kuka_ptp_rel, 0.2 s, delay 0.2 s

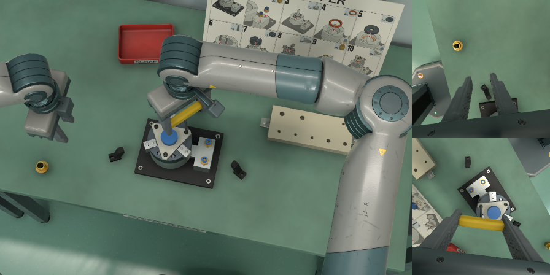R joints 98 11 -88 100 -82 92 -134, 535 46 209, 0 0 -100, -68 73 0, 79. L joints 107 59 -108 124 96 -83 -31, 494 304 159, 0 0 -100, 100 -8 0, 36. Torso joints 679. Base. Camera 119 -40 1328, 32 3 -95, 13 -99 1

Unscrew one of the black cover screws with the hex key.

R: PTP_REL {A1 1.37, A2 0.09, A3 -1.47, A4 0.22, A5 0.78, A6 -1.66, A7 22.29}
R: GRIP(68.9)
